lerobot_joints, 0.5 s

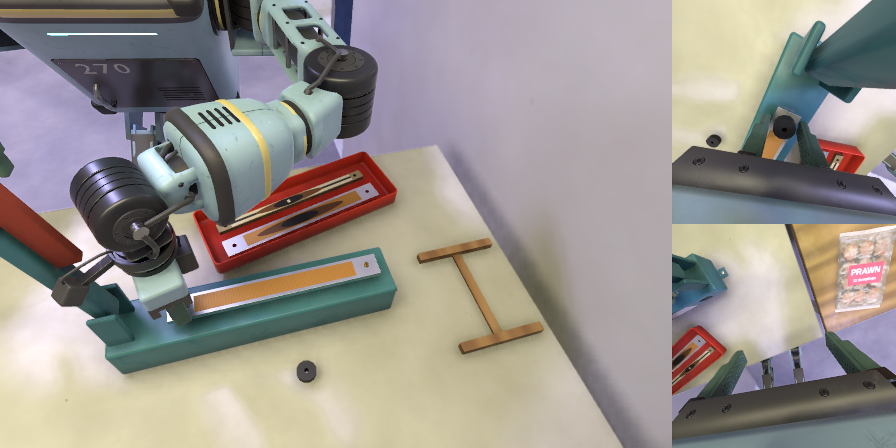R joints 149 31 -92 102 -65 97 -108, 464 -115 242, 0 0 -100, 0 -100 0, 110. L joints 125 25 -88 80 92 -94 -11, 592 138 102, 0 1 -100, -91 -41 0, 38. Torso joints 336. Base. Camera 874 311 636, -60 8 -79, 8 100 4
{"right_j1.pos": 148.6, "right_j2.pos": 30.7, "right_j3.pos": -92.1, "right_j4.pos": 102.0, "right_j5.pos": -65.1, "right_j6.pos": 96.5, "right_j7.pos": -107.7, "right_grip.pos": 100, "left_j1.pos": 125.5, "left_j2.pos": 25.5, "left_j3.pos": -88.4, "left_j4.pos": 79.6, "left_j5.pos": 92.4, "left_j6.pos": -94.0, "left_j7.pos": -11.4, "left_grip.pos": 34, "t1.pos": 336.4, "forward.pos": 0.0, "left.pos": 0.0, "turn_left.pos": 0.0}

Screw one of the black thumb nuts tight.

{"right_j1.pos": 148.5, "right_j2.pos": 30.8, "right_j3.pos": -92.1, "right_j4.pos": 102.0, "right_j5.pos": -65.2, "right_j6.pos": 96.4, "right_j7.pos": -107.7, "right_grip.pos": 100, "left_j1.pos": 126.0, "left_j2.pos": 25.6, "left_j3.pos": -89.5, "left_j4.pos": 79.6, "left_j5.pos": 93.1, "left_j6.pos": -93.1, "left_j7.pos": 51.8, "left_grip.pos": 34, "t1.pos": 337.7, "forward.pos": -0.1, "left.pos": 0.1, "turn_left.pos": 0.0}
